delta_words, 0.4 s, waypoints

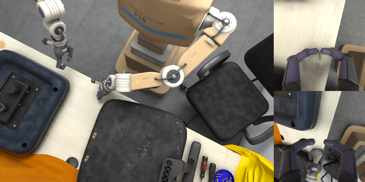R -347 953 306, -9 93 -37, 31 37 87, 21, tips 0 -19 130, 0 19 131. L -211 1085 196, -50 87 -1, 20 12 97, 6, tips 0 12 129, 0 -11 131. Camera 1087, 0 98 17, 100 0 0

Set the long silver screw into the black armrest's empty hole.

R right 0 open 1t500499501i500501500 L up 3 near 1 tipaway 0 close 6t500499499i500505497
